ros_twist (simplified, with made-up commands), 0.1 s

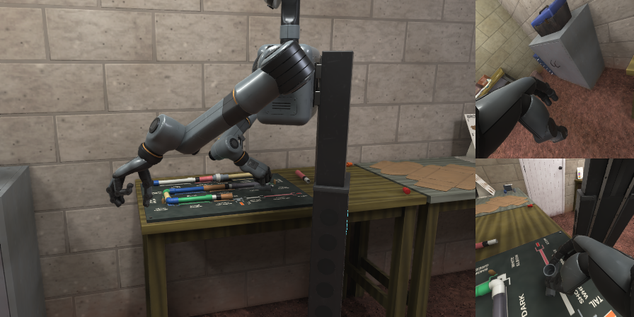R 172 -182 82, -3 -61 -79, -97 21 -12, 11, tips 17 27 124, 25 64 125, 6 44 67, -13 41 60. L 385 455 184, 0 1 -100, -99 -14 0, 56, tips 16 -11 123, 27 -83 124, 6 -83 124, -13 -40 67. Base. Camera -176 1362 543, 28 -93 -23, -96 -28 0

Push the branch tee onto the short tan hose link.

right_twist: {linear: {x: 0.083, y: 0.091, z: -0.006}, angular: {x: -0.57, y: 0.03, z: -0.36}}
right_gripper: {position: 0.000}
right_thumb: {thumb_x: 0.000, thumb_y: 0.000, thumb_z: 0.000}
right_index: {index_x: 0.000, index_y: 0.000, index_z: 0.000}
right_middle: {middle_x: 0.000, middle_y: 0.000, middle_z: 0.000}
right_ring: {ring_x: 0.000, ring_y: 0.000, ring_z: 0.000}
left_twist: {linear: {x: 0.000, y: 0.000, z: 0.000}, angular: {x: 0.00, y: 0.00, z: 0.00}}
left_gripper: {position: 0.056}
left_thumb: {thumb_x: 0.000, thumb_y: 0.000, thumb_z: 0.000}
left_index: {index_x: 0.000, index_y: 0.000, index_z: 0.000}
left_middle: {middle_x: 0.000, middle_y: 0.000, middle_z: 0.000}
left_ring: {ring_x: 0.000, ring_y: 0.000, ring_z: 0.000}
cmd_vel: {linear: {x: 0.000, y: 0.000}, angular: {z: 0.00}}
